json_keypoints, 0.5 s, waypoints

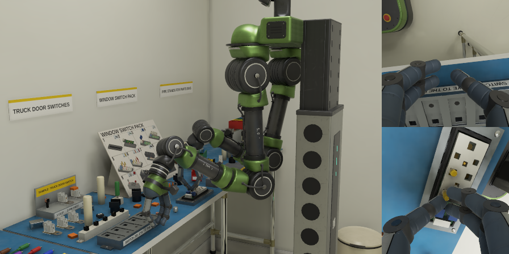R 360 115 45, -5 -9 -99, -90 -42 8, 0, tips 0 -7 145, 12 10 147, -12 6 146. L 276 494 47, 0 0 -100, 21 98 0, 13, tips 0 15 145, 12 -14 147, -12 -15 147. Base. Camera -423 1545 545, 47 -87 -16, -88 -48 -1
{"right": {"points": [365.8, 126.0, 164.6, 368.6, 119.6, 44.4, 350.6, 111.1, 46.1], "thumb": [0.0, -7.3, 145.4], "index": [11.5, 10.2, 147.3], "middle": [-11.5, 6.2, 145.7]}, "left": {"points": [276.7, 494.1, 167.0, 279.6, 509.9, 46.9, 272.8, 477.8, 47.0], "thumb": [0.0, 15.4, 145.3], "index": [11.5, -14.3, 146.6], "middle": [-11.5, -14.7, 146.6]}, "base": [0.0, 0.0, 0.000]}

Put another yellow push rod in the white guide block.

{"right": {"points": [364.7, 126.3, 159.9, 368.2, 119.2, 39.8, 349.9, 110.7, 41.4], "thumb": [0.0, -4.3, 144.4], "index": [11.5, 3.2, 144.3], "middle": [-11.5, 6.0, 145.6]}, "left": {"points": [276.4, 494.5, 167.2, 279.6, 510.1, 47.2, 272.9, 478.4, 47.3], "thumb": [0.0, 14.9, 145.5], "index": [11.5, -14.2, 146.7], "middle": [-11.5, -14.6, 146.7]}, "base": [0.0, -0.2, 0.000]}
